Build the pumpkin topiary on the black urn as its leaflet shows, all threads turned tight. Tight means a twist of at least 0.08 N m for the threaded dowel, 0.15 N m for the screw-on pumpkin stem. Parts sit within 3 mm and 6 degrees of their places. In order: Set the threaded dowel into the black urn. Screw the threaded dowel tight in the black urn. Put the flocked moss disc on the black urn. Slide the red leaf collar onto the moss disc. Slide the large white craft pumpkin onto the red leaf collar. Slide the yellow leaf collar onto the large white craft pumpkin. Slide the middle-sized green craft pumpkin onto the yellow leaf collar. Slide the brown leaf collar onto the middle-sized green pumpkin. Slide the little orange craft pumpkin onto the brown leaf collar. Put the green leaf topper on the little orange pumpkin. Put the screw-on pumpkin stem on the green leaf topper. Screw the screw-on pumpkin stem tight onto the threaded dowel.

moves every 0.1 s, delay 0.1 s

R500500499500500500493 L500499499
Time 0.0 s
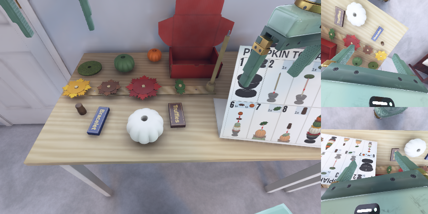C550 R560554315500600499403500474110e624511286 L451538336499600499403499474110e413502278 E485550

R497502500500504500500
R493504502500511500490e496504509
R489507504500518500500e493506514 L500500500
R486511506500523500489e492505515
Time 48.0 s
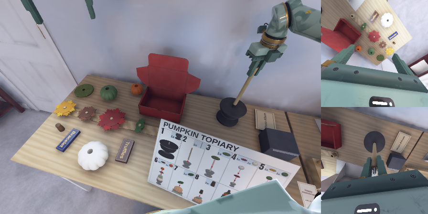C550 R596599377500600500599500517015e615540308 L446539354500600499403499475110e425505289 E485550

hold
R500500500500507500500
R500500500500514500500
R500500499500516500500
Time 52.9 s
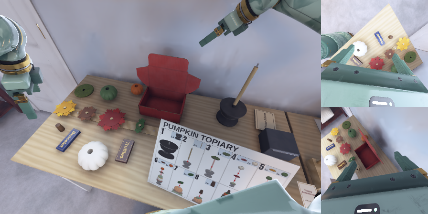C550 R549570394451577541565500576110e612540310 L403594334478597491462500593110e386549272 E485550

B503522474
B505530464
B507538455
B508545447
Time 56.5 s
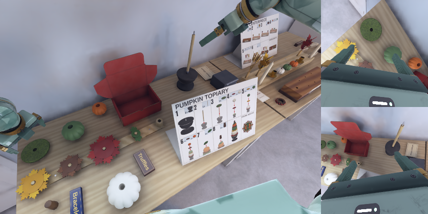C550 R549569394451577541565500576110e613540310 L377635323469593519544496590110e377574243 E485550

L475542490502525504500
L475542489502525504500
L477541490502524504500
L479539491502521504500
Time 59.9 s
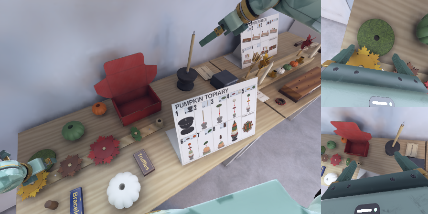C550 R549569394451577541565500576110e613540310 L375669306474589538582500557110e378580225 E485550

L500500499
hold
hold
hold
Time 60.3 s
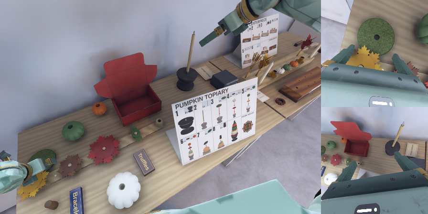C550 R549569394451577542565500576110e612540310 L375669306474589538582500557110e378580225 E485550

L500501500
L500503499
L500504499
L500504500
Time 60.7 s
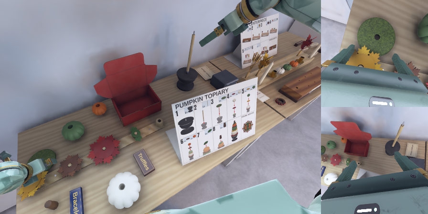C550 R549569394451577542565500576110e612540310 L375670306474589537582500557110e378581225 E485550

L500505500500499500500
L499505500
L499505500
L501499500
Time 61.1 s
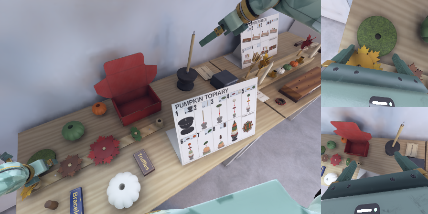C550 R549569394451577542565500576110e612540310 L375672306473589537582501557110e379582226 E485550

hold
hold
hold
hold
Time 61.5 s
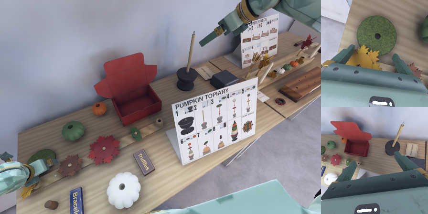C550 R549569394451577541565500576110e613540310 L375672306474589537582500557110e379582226 E485550

hold
L499493499
L499487499
L499490499
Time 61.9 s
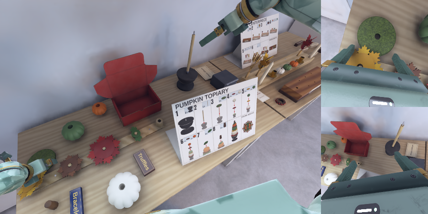C550 R549569394451577541565500576110e613540310 L375670305474589537582500557110e378581225 E485550

hold
hold
hold
hold
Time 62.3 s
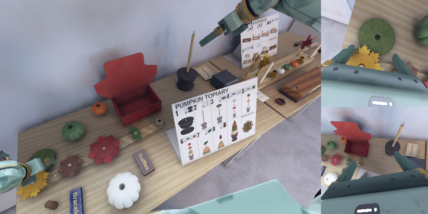C550 R549569394451577542565500576110e612540310 L375668305474589537582500557110e377580225 E485550

L500500500
L500502500
L500504501
L500505501500501499500
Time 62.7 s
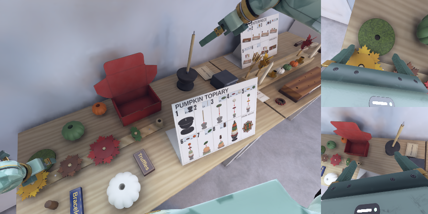C550 R549569394451577542565500576110e612540310 L375669306474589537582500557110e378580225 E485550

L500505501
L500505500
L500505500
L500505500
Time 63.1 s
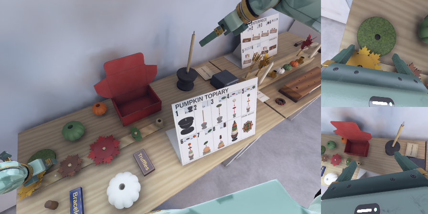C550 R549569394451577542565500576110e612540310 L375671306475589537582500557110e378581226 E485550

L500505500
L500506500
L501499499
hold
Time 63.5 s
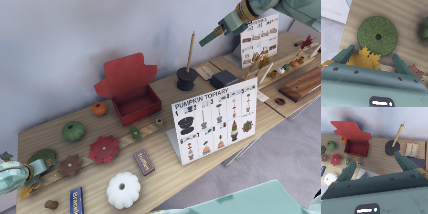C550 R548569394451577542565500576110e612540311 L374672306474589537583500556110e379582227 E485550

hold
L500500500
hold
hold
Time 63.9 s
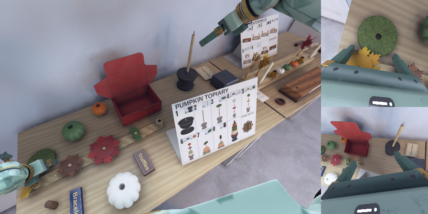C550 R549569394451577542565500576110e612540310 L375672306475589537582500557110e379582226 E485550

L501492500
L501485500
L500488500
hold
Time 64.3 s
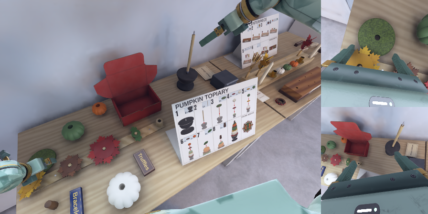C550 R549569394451577542565500576110e612540310 L375668306475589537582500557110e378580225 E485550

hold
hold
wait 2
L501502500
L501504500
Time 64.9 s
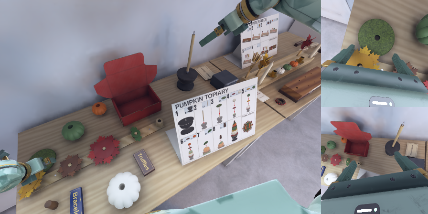C550 R549569394451577542565500576110e612540310 L375668306475589537582499557110e377580225 E485550

L500505500
L500505500500499501500
L501506500
L500506500
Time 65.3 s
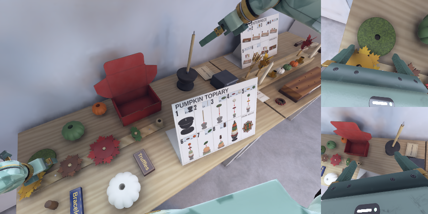C550 R549569394451577542565500576110e613540310 L375671306474589537582500557110e378581226 E485550

L500505500
L500505500
L500499500
L501499499
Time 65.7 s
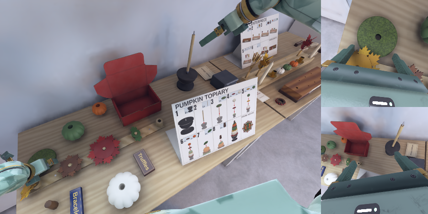C550 R549569394451577542565500576110e612540310 L375672306473589537582501557110e379582227 E485550

hold
hold
hold
hold
L501492500
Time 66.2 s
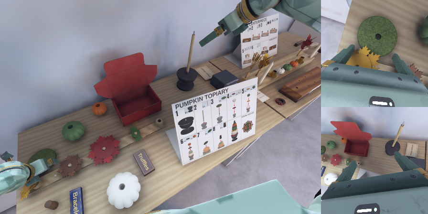C550 R549569394451577542565500576110e612540310 L375672306474589537582500557110e379582227 E485550

L501485500
L500488500
hold
hold
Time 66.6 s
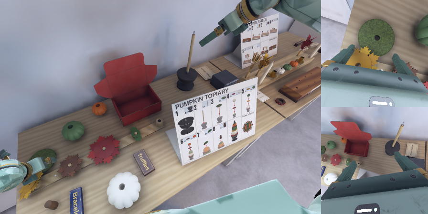C550 R549569394451577542565500576110e612540310 L375668306474589537582500557110e378580226 E485550

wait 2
L500500499
L500502499
L500504500
L500505500
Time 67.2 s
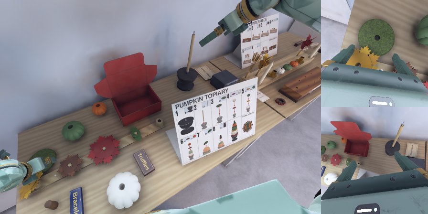C550 R549569394451577542565500576110e612540310 L375668306474589537582500557110e378580226 E485550

L500505500500501500500
L501505500
L500504500
L499504500
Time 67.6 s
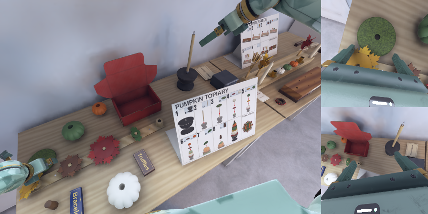C550 R549569394451577542565500576110e612540310 L375671306474589537582500557110e379581226 E485550

L500505500500500499500
L500505500
L501505500
L501499500500500500500
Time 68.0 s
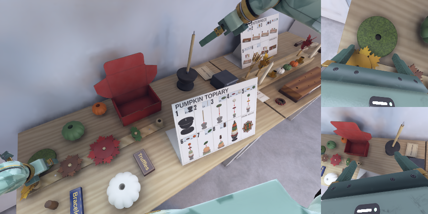C550 R549569394451577542565500576110e612540310 L374672307474589537582500557110e379582227 E485550

hold
hold
hold
hold
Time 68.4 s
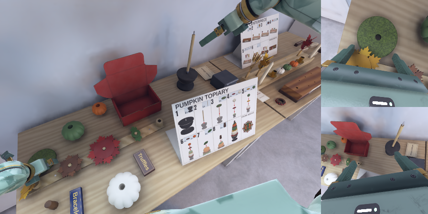C550 R549570394451577541565500576110e613540310 L375672307474589537582501557110e379582227 E485550

hold
L500497500
L500494499
L500492499
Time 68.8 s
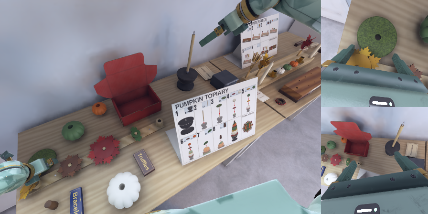C550 R549569394451577542565500576110e612540310 L375671306474589537582500557110e379582226 E485550

L500493500
L500493500
L500493500
L500493500
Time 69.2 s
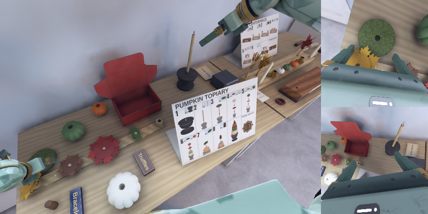C550 R549569394451577542565500576110e612540310 L375668306474589537582500557110e378580226 E485550

L500493500
L500491500
L500490499500501500500
L499491498500504500500
